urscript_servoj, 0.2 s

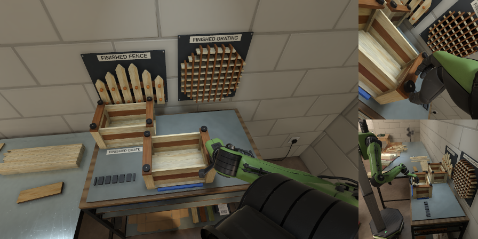R joints -31 51 133 -77 55, 332 -373 1066, -3 -25 -97, 92 -37 7, 47, tips 15 16 124, 24 78 125, 6 78 125, -10 40 66. Torso joints 930. Base. Head -35 47. Camera 115 -46 1685, 56 -39 -73, -58 -82 0
servoj([-0.5428, 0.8855, 2.3274, -1.3394, 0.9597])
rq_move(129)
set_thumb([0.015, 0.016, 0.124])
set_index([0.024, 0.078, 0.125])
set_middle([0.006, 0.078, 0.125])
set_ring([-0.010, 0.040, 0.066])
set_torso([0.930])
set_base([0.000, 0.000, 0.0000])
set_head([-0.6135, 0.8189])

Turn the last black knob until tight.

servoj([-0.5470, 0.8712, 2.3093, -1.3092, 0.9488])
set_thumb([0.015, 0.015, 0.124])
set_ring([-0.010, 0.040, 0.067])
set_base([0.000, 0.000, 0.0003])
